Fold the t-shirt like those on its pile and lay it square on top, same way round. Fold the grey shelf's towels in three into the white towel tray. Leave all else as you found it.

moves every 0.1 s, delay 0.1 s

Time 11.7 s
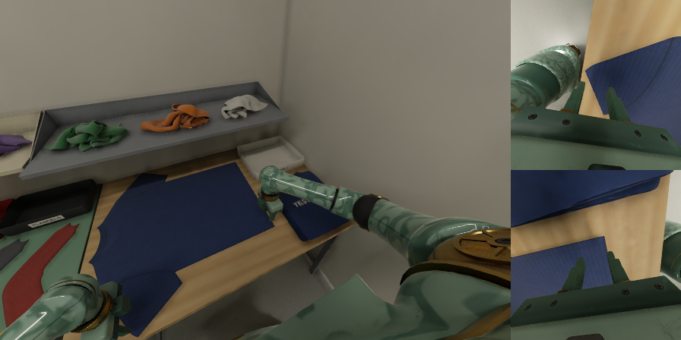C542 R515654352500600501543500410040e576592313 L416653267500600500457500590040e385589202 E475542

Re504513506 L500516499e495515503
Re503510505 L501514500e496512503
Re503508505 L501512500e497510503
R500501500e502506504 L500510499e497508502
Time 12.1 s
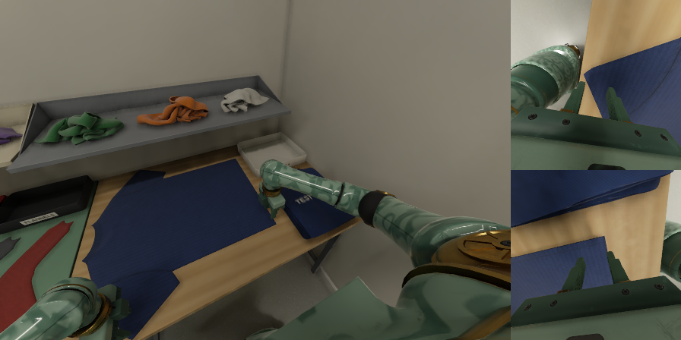C542 R516645350500600501543500410040e579589314 L417652266500600500457500590040e384587202 E475542

Re502505503 L499508499e497506502
L500505500e498503502
L500503500e498501502
hold
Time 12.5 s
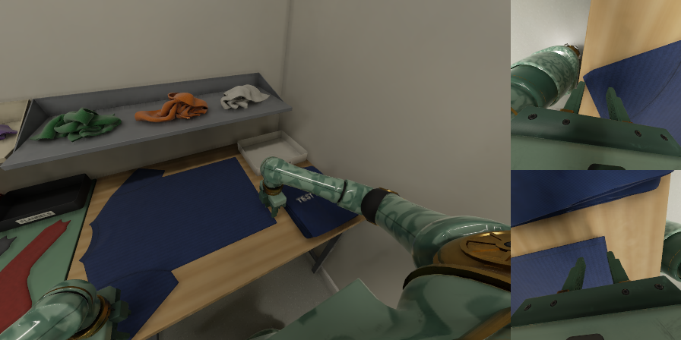C542 R516642349500600500543500410040e580588315 L417652265500600500457500590040e383586202 E475542

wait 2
E504499
E524498
E553496
E580494
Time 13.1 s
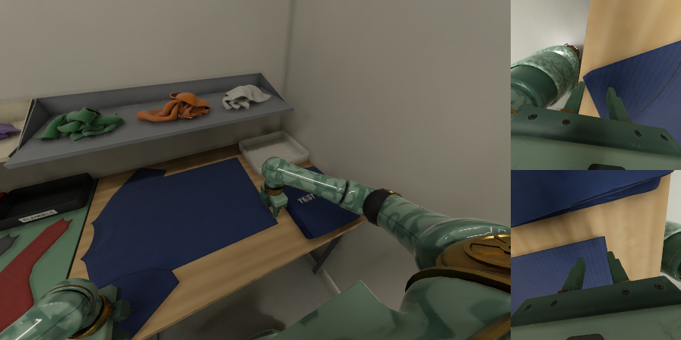C542 R519642348501600500541500409040e582588313 L418652267500600500459500591040e382586205 E476542

R500500499500500501500 E589493
E575494
hold
hold
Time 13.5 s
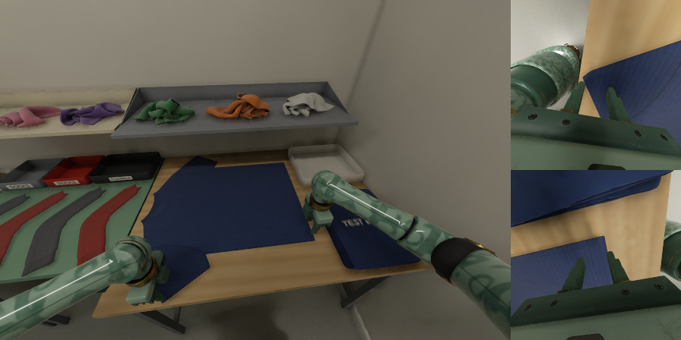C540 R553643338500600500513500401040e603589285 L432652290500600500488500599040e380586241 E493541

hold
hold
hold
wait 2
R500505500
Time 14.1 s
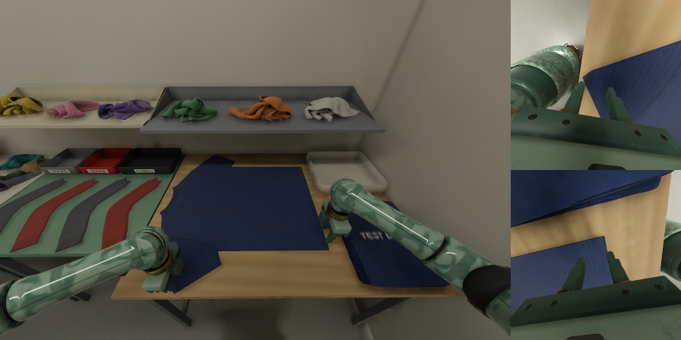C540 R565643331500600500501500400040e609589273 L439652297500600500499500600040e382586254 E500540

R500510500 L499501500
R500515500 L499503500
R499519500 L498506500
R500520500 L499508500
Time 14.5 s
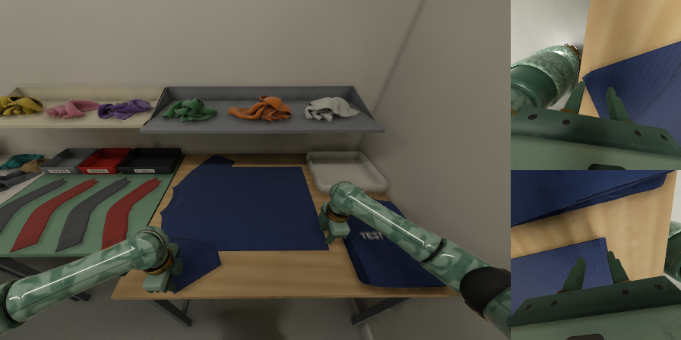C540 R565647332500600500501500400040e608590273 L439653297500600500499500600040e382586254 E500540

R500520500 L499509500
R500520499 L500510500
R500519499 L500511500
R500515500 L500510500
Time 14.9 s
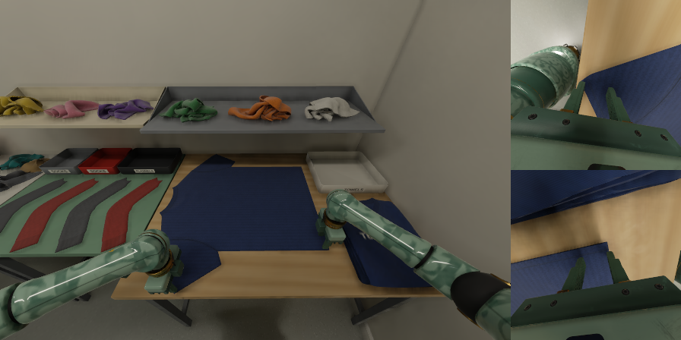C540 R565656332500600500501500400040e605594272 L439657297500600500499500600040e383588254 E500540

R500511500 L499508500
L500505499
hold
L500502500
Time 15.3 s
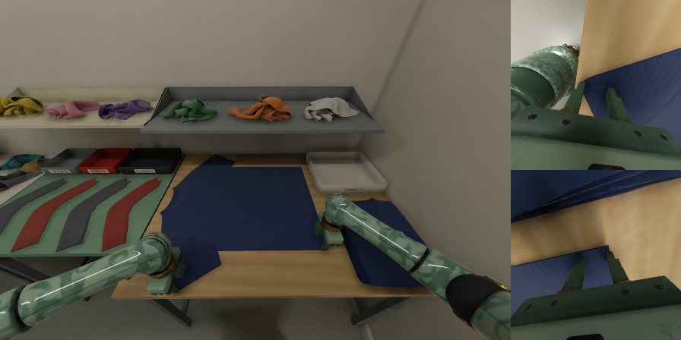C540 R565659333500600501501501400040e604595272 L439660298500600500499500600040e384589254 E500540

hold
R500505499499500500490 L500502500499499501490
R500505499499500500490 L500502500499499501490
R500505498499500500490 L500502500500500500490
R500505498499500500490 L500502499500500500490
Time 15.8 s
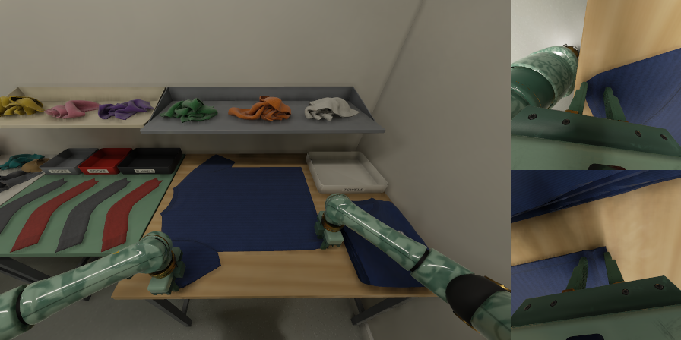C540 R565659332500600501501501400030e604595271 L439660298500600500498500600030e384589254 E500540

R500505498498500500490 L500502499500500500490
L500502499500500500490
L500502500500500500490
R500505498499500500490 L500502500500500500494
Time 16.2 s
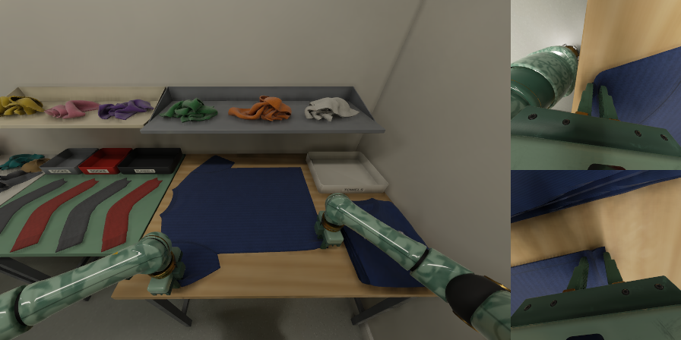C540 R565659332500600501501501400021e604595272 L439660298500600500498500600012e384589254 E500540

R500505498499500500490 L500502500500500500494
R500505498499500500490
R500505498499500500494
R500505497499500500494
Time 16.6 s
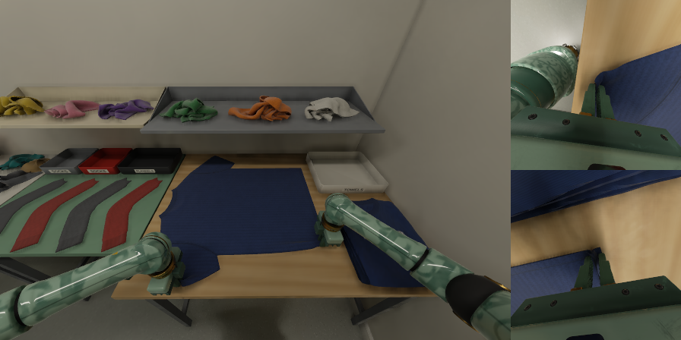C540 R565659333500600501501501400011e604595272 L439660298500600500498500600005e384589253 E500540

L500502500499500500490
hold
hold
R500505498498500500490
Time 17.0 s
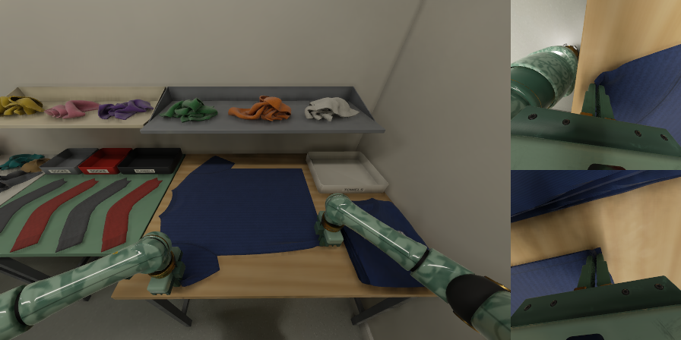C540 R565659332500600501501501400005e604595271 L439660298500600500498500600004e384589254 E500540

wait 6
R500504498
hold
hold
R500503498
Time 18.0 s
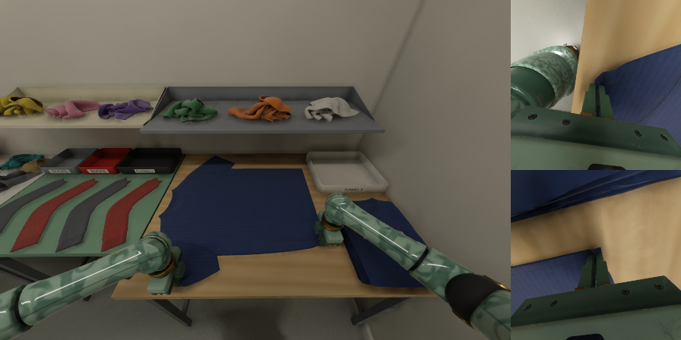C540 R565659332500600500501500400005e604595272 L439660298500600500498500600004e384589254 E500540

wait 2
R500498495 L500497496
R501494491 L500491492
R501489488 L500487488
R500487485 L500485485498500500500
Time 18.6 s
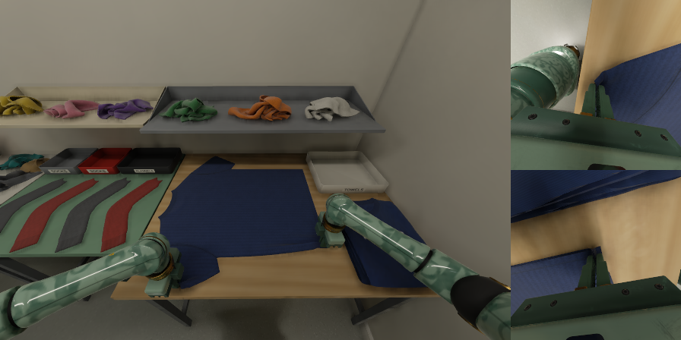C540 R565658330500600500501500400004e605594270 L439657295500600500498500600004e383588252 E500540

R500489483498500500500 L501487483497500500500
R500492482497500500500 L500489482496500501500
R500493481496500500500 L500491481495500500500
R500493480496500500500 L500491481494500500500
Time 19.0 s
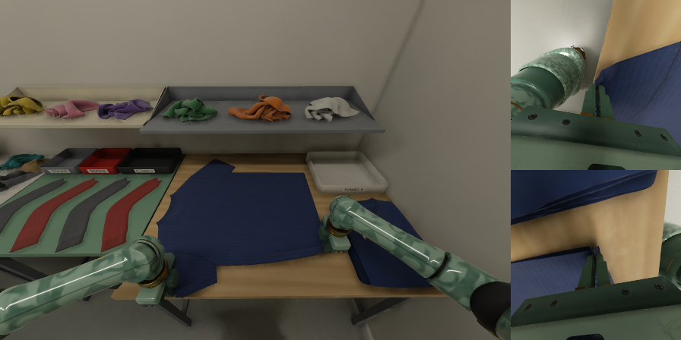C540 R565654324500600498501498400004e610592268 L439653289500600497498503600004e380585251 E500540

R501493479497500500500 L500491479494500500500
R501494478497500500500 L500492479495500500500
R500495477496500500500 L500493478495500500500
R499495477496500501500e507498491 L500493477495500500500
